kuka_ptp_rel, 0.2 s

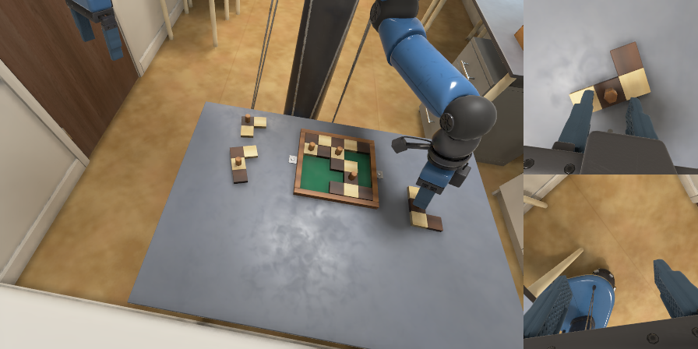R joints 19 7 109 0 -108 164, 471 -350 170, 14 -4 -99, -5 -100 4, 94. L joints 41 -7 102 -10 -83 40, 324 484 54, 4 27 -96, 99 -15 0, 40. Torso joints 826. Base. Camera 780 282 580, -46 -23 -86, -54 84 6

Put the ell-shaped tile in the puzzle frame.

L: PTP_REL {A1 0.48, A2 0.44, A3 -2.49, A4 0.05, A5 2.11, A6 -0.11}
